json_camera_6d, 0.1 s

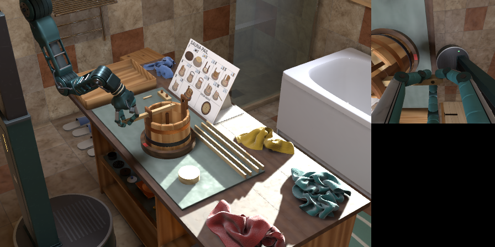R -250 -4 2030, 2 79 61, -100 0 3, 15, tips 0 -13 150, 12 7 149, -17 10 151. Base. Camera 2184, -1 -83 -56
{"arm": {"position": [-0.250, -0.004, 2.030], "rotation": [-0.023, 0.615, -0.789, -1.000, 0.002, 0.031], "gripper": 0.015, "thumb": [0.000, -0.013, 0.150], "index": [0.012, 0.007, 0.149], "middle": [-0.017, 0.010, 0.151]}, "base": [0.000, 0.000, 0.000]}

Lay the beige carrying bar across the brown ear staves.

{"arm": {"position": [-0.229, -0.011, 2.040], "rotation": [-0.024, 0.615, -0.788, -0.999, 0.005, 0.035], "gripper": 0.000, "thumb": [-0.002, -0.009, 0.148], "index": [-0.001, 0.009, 0.144], "middle": [0.006, -0.002, 0.137]}, "base": [0.000, 0.000, 0.000]}
